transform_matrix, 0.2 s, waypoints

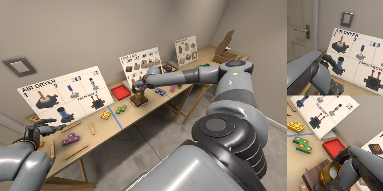R 588 -305 89, 0 0 -100, 90 44 0, 51, tips 16 11 124, 26 78 125, 6 78 125, -13 40 59. L 538 177 170, 46 -56 -69, -77 -63 -1, 29, tips 16 -15 123, 26 -77 125, 6 -44 74, -13 -40 66. Base. Head -33 45. Camera 119 -44 594, 59 -39 -71, -55 -84 0
right matrix: -0.437 0.899 -0.001 0.588 0.899 0.437 0.002 -0.305 0.002 0.000 -1.000 0.089; gripper: 0.051; thumb: 0.016 0.011 0.124; index: 0.026 0.078 0.125; middle: 0.006 0.078 0.125; ring: -0.013 0.040 0.059
left matrix: 0.433 -0.774 0.462 0.538 -0.535 -0.633 -0.560 0.177 0.726 -0.005 -0.688 0.170; gripper: 0.029; thumb: 0.016 -0.015 0.123; index: 0.026 -0.077 0.125; middle: 0.006 -0.044 0.074; ring: -0.013 -0.040 0.066
base: 0.000 0.000 0.000
head: -0.581 0.783

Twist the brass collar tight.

right matrix: -0.138 0.990 0.006 0.587 0.990 0.138 -0.004 -0.306 -0.005 0.006 -1.000 0.090; gripper: 0.037; thumb: 0.018 0.036 0.120; index: 0.025 0.064 0.123; middle: 0.006 0.061 0.120; ring: -0.013 0.041 0.057
left matrix: 0.428 -0.776 0.464 0.536 -0.533 -0.631 -0.564 0.178 0.730 -0.006 -0.683 0.170; ring: -0.013 -0.041 0.066
base: 0.000 0.000 -0.001
head: -0.578 0.783
